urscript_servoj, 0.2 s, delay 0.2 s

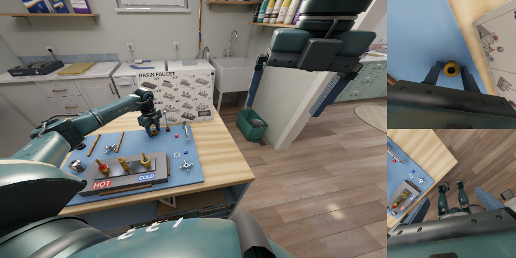R joints 128 25 -94 95 -55 99 -108, 388 -66 358, 0 0 -100, 0 -100 0, 110. L joints 60 53 -60 74 -108 90 -85, 523 395 27, 0 0 -100, 98 -21 0, 48. Torso joints 416. Base. Camera 109 28 492, 71 25 -66, 33 -94 0
servoj([2.2309, 0.4325, -1.6381, 1.6556, -0.9533, 1.7261, -1.8903]) # right
rq_move(0) # right
servoj([1.0520, 0.9193, -1.0516, 1.2976, -1.8885, 1.5708, -1.4906]) # left
rq_move(143) # left
set_torso([0.416])
set_base([0.000, 0.000, 0.0000])

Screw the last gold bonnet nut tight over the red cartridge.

rq_move(197) # left
set_base([0.000, 0.000, 0.0001])
